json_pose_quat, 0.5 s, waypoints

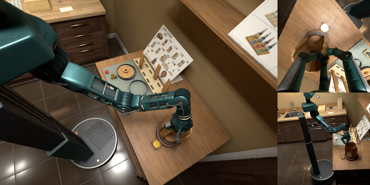R 353 -471 234, -3 2 -100, 17 99 2, 3, tips 0 -7 149, 15 9 152, -5 3 150. Base. Camera 34 -405 925, 43 26 -86, 68 -72 12
{"arm": {"position": [0.353, -0.471, 0.234], "rotation": [0.015, -0.086, -0.996, -0.009], "gripper": 0.003, "thumb": [0.000, -0.007, 0.149], "index": [0.015, 0.009, 0.152], "middle": [-0.005, 0.003, 0.150]}, "base": [0.000, 0.000, 0.000]}

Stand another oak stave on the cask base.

{"arm": {"position": [0.352, -0.470, 0.231], "rotation": [0.016, -0.087, -0.996, -0.011], "gripper": 0.021, "thumb": [0.000, 0.012, 0.136], "index": [-0.016, -0.010, 0.128], "middle": [0.022, -0.012, 0.126]}}
